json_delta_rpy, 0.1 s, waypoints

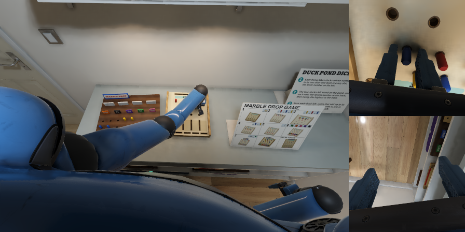R 236 -438 127, 0 0 -100, 82 58 0, 94. L 652 46 65, 21 5 -98, -26 97 0, 30. Base. Camera 94 20 876, 48 15 -87, 30 -95 0

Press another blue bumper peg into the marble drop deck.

{"right": {"position": {"x": -0.3, "y": 0.0, "z": 0.1}}, "left": {"position": {"x": 0.2, "y": -0.9, "z": 0.6}, "rotation": {"roll": -0.1, "pitch": 0.3, "yaw": 0.5}}, "base": {"forward": -0.8, "left": 0.1, "turn_left": 0.0}}
